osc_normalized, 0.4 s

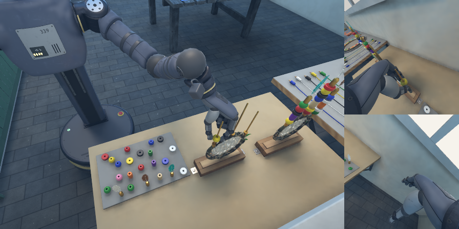R 540 -220 1035, 0 0 -100, 100 0 0, 96, tips 15 -12 123, 21 106 124, 4 106 125, -13 107 122, -28 104 102. L 711 418 925, 27 -20 -94, -54 -84 2, 10, tips 16 -28 125, 16 -62 126, 7 -44 67, -10 -41 60, -22 -40 54. Base. Camera 907 179 1362, -57 27 -77, 41 91 2

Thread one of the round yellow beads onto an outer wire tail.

[0.000, 0.000, 0.000, 0.000, 0.000, 0.000, -1.00, 0.000, 0.000, 0.000, 0.000, 0.000, 0.000, 0.000, 0.000, 0.000, 0.000, 0.000, 0.000, 0.000, 0.000, 0.000, -0.007, -0.002, -0.053, 0.000, 0.000, 0.000, 0.69, -0.001, 0.049, 0.007, -0.001, -0.050, 0.008, 0.000, 0.000, 0.000, 0.000, 0.000, 0.000, -0.001, 0.000, -0.011, 0.000, 0.000, 0.000]
